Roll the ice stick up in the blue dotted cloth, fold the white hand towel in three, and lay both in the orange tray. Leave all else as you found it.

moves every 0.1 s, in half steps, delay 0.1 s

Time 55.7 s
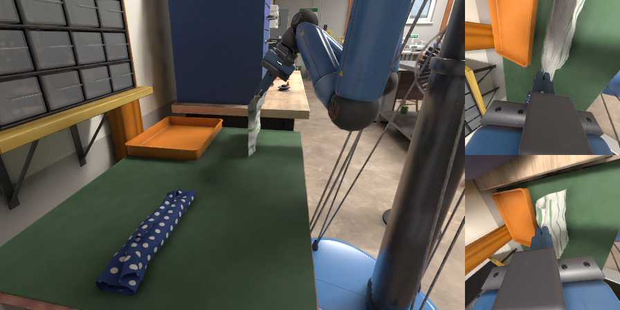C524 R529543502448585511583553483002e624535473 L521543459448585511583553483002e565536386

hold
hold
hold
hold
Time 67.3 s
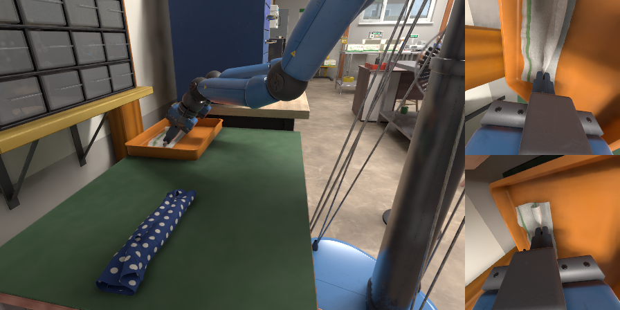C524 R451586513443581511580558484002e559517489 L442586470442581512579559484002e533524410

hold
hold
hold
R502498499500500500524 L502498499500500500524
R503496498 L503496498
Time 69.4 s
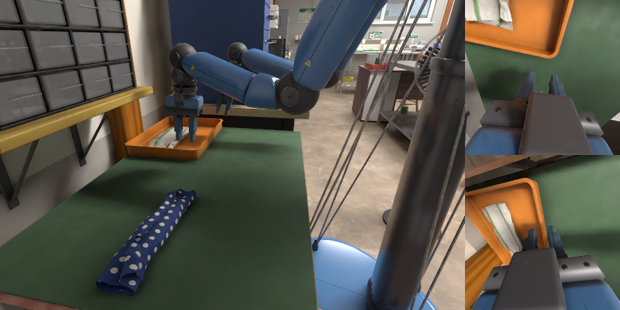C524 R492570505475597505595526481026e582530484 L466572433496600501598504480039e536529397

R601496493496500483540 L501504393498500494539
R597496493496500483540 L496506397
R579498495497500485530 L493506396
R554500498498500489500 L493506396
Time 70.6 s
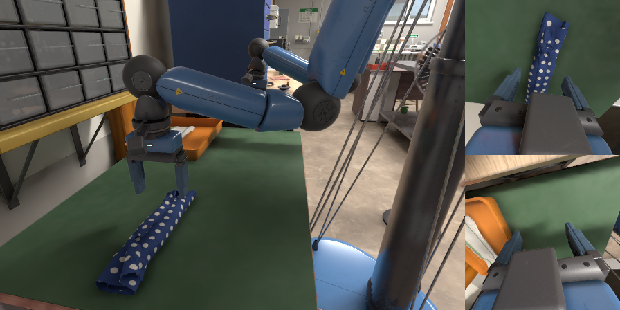C524 R519569503490599502597510480090e598534481 L463576361500600501598500480085e540532375

L495504421
L497502445
L498500472
L500500493
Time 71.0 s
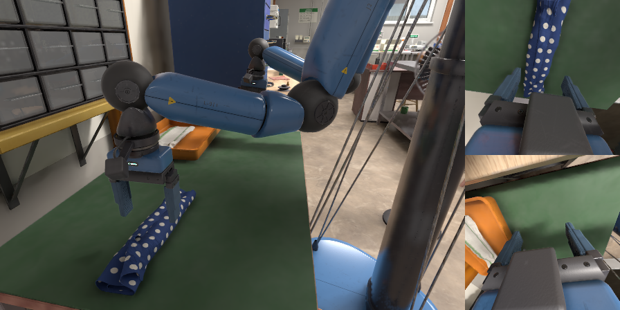C524 R519569503490599502597510480090e598534481 L462576349500600501598500480085e538531371

hold
hold
hold
hold
L497508514500502500500
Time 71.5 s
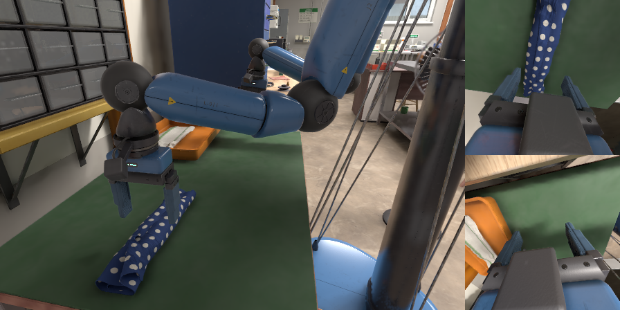C524 R519569503490599502597510480090e598534481 L462576348500600500598500480085e537531371

L497518528500506500500
L497532536500506500500
L498542533500506500500
L497546521
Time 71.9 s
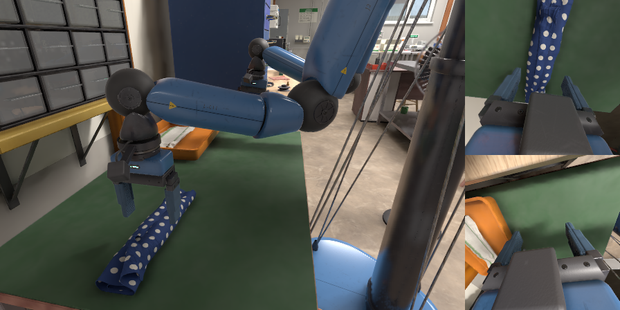C524 R519569503490599502597510480090e598534481 L461580353500600500597500477085e538531373

L499544510
L499540503
L500534500
L500518500
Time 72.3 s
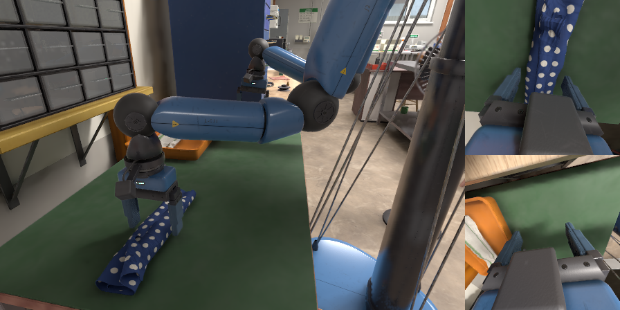C524 R519569503490599502597510480090e598534481 L461591356500600500597500476085e539531374

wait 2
L500498500500500500460
L500500500500500500460
L500500500500500500460
hold
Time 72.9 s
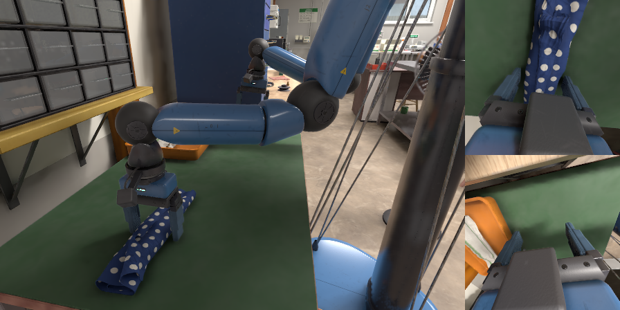C524 R519569503490599502597510480090e598534481 L461593356500600500597500476085e539531374

hold
L500498500500500500460
L500498500500500500471
hold
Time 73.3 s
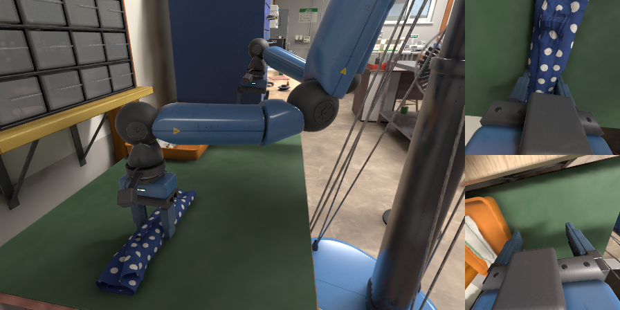C524 R519569503490599502597510480090e598534481 L461593356500600500597500476045e539531374

L500500500
hold
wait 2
L500476500
L499452503
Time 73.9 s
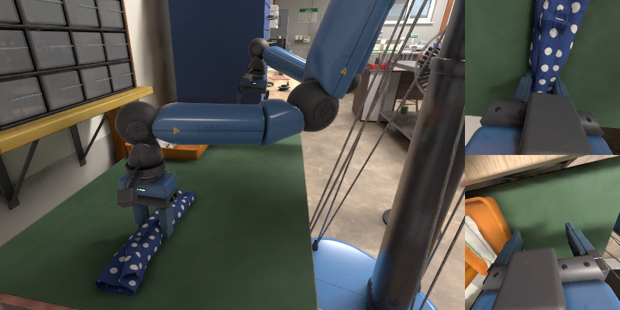C524 R519569503490599502597510480090e598534481 L461593356500600500597500475041e539531374

L499428517
L501418538
L504436567
L505466593500500500500
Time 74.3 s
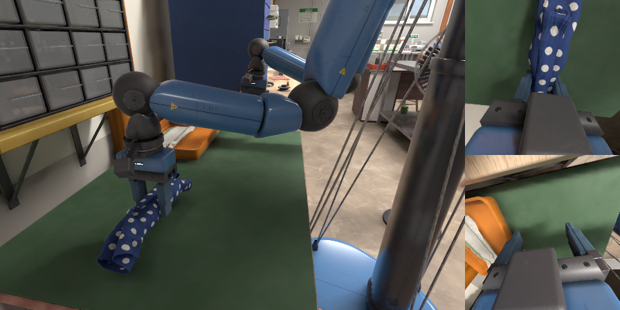C524 R519569503490599502597510480090e598534481 L461579360500600500597500476041e539532375

L505486608
L504494610501498502500
L506498609
L506498609
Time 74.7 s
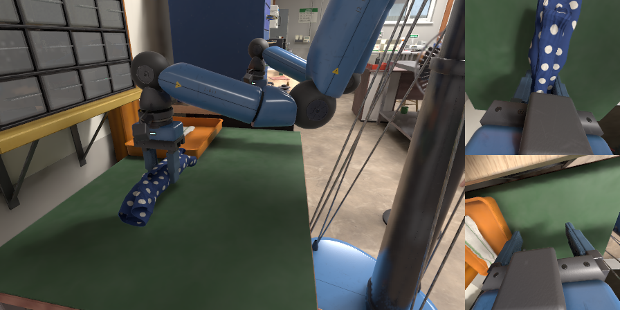C524 R519569503490599502597510480090e598534481 L462574386499600500597501476041e540532382

L504496610
L504496610501498502500
L504496610
L504496610
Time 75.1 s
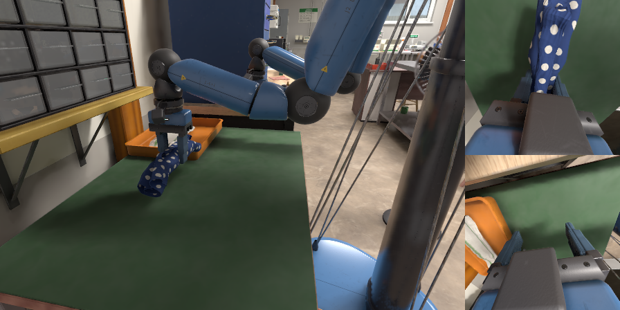C524 R519569503490599502597510480090e598534481 L462574407498600500597501477041e539531387

L506496609
L506496609501498502500
L506496609
L506496609
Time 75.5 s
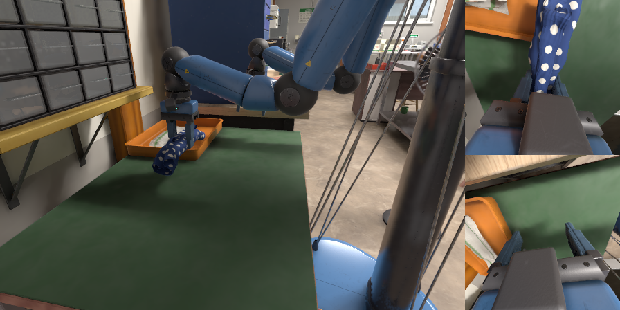C524 R519569503490599502597510480090e598534481 L463574432498600500598502478041e535529396

L503496609503500501500
L503496609
L506496609501498502500
L506494609
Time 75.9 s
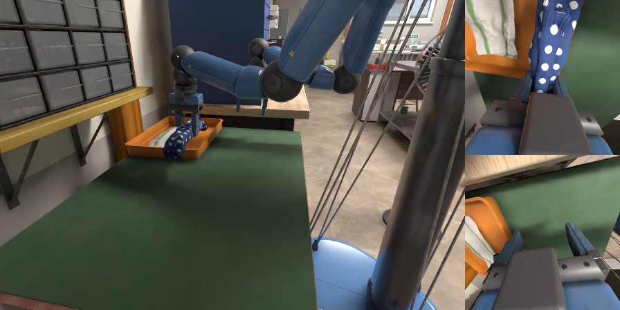C524 R519569503490599502597510480090e598534481 L464574459497600500598503479041e528521411

L505496608
L504504603
L504524582501498502500
L503544555
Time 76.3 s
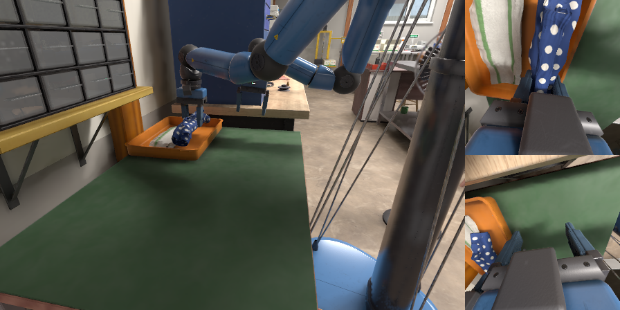C524 R519569503490599502597510480090e598534481 L465575482497600500598503480041e522510426

L502554528
L501554509
L500552500
L499544498
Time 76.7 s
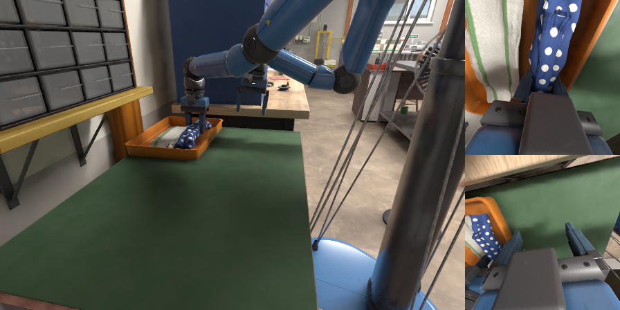C524 R519569503490599502597510480090e598534481 L465585488496600500598504480041e519504431

L499524498
hold
L500498500
hold
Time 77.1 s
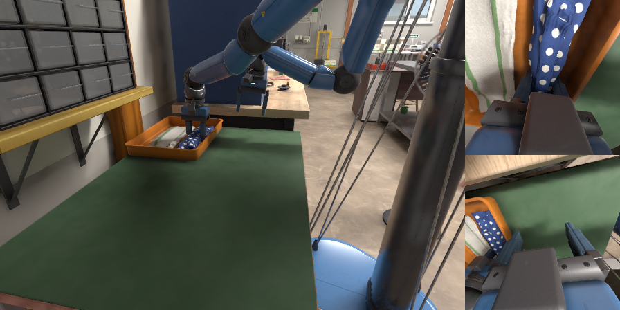C524 R519569503490599502597510480090e598534481 L465592488496600500598504480041e517499434

hold
L499498498500500500513
L499496496
L499494496
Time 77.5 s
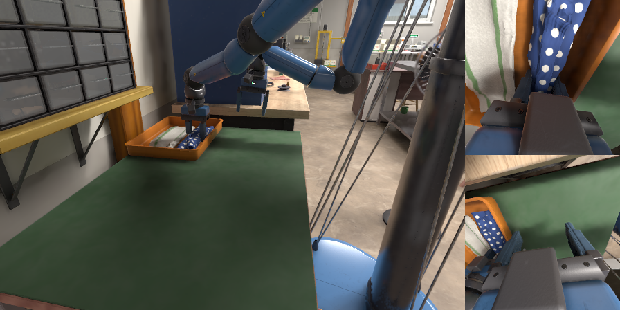C524 R519569503490599502597510480090e598534481 L465591488496600500598504480041e517499434

L501494494
L499494496
L499494496
L499476496
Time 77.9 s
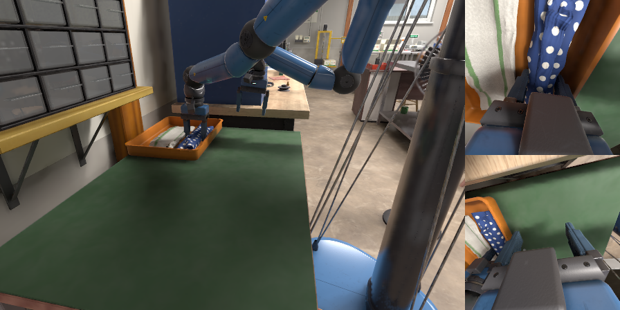C524 R519569503490599502597510480090e598534481 L465590487496600501598504480054e518502432

L501454494500500500536
L504432492
L509422484
L520436462501500504500
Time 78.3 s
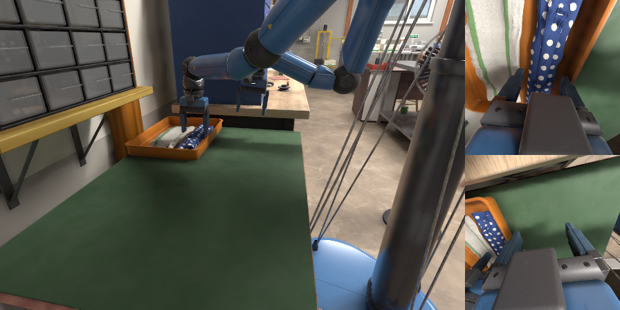C524 R519569503490599502597510480090e598534481 L465581486496600501598504480083e521508428

L534456439502500506500
L544470422501500504500
L550474413500500507500
L553478410500500507500
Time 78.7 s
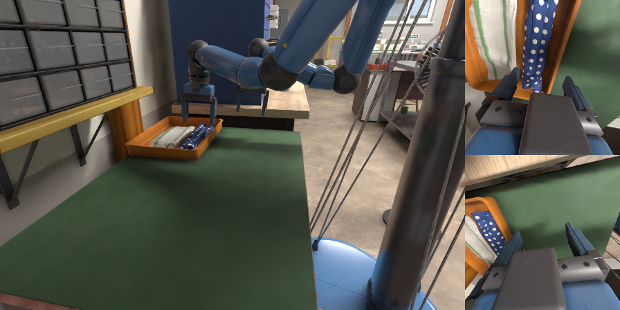C524 R519569503490599502597510480090e598534481 L472570474492600502598508480090e531521416

L551478411500500507500
L544482425500500507500
L534488443
L518494466498500501500
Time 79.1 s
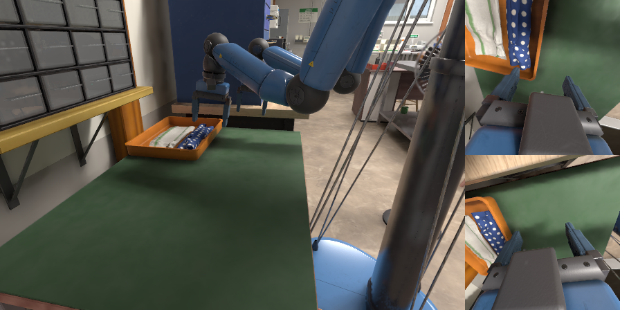C524 R519569503490599502597510480090e598534481 L483565456486599503597514480090e545531400

L506498487
L501500497500500500500
hold
hold
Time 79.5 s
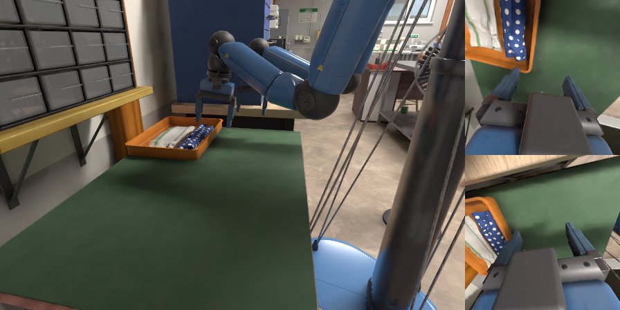C524 R519569503490599502597510480090e598534481 L485564451485599503597515480090e548532397

hold
hold
hold
hold
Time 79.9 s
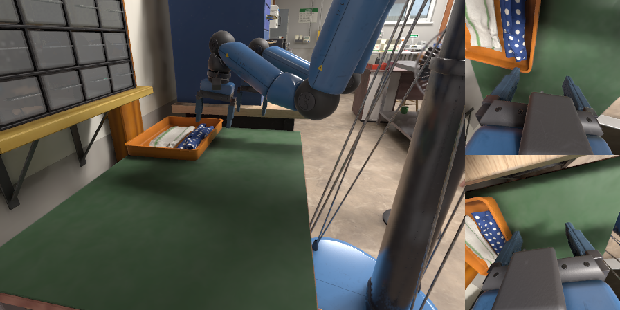C524 R519569503490599502597510480090e598534481 L485564451485599503597515480090e548532397

hold
hold
hold
hold
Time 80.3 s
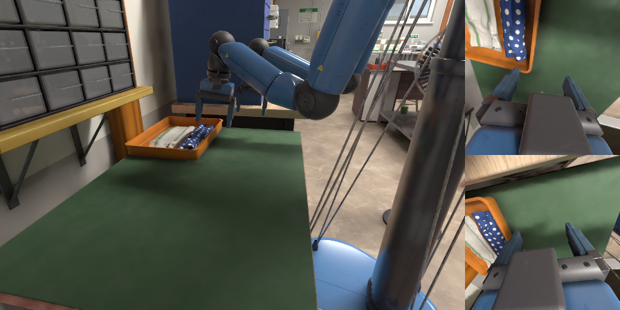C524 R519569503490599502597510480090e598534481 L485564451485599503597515480090e548532397

done
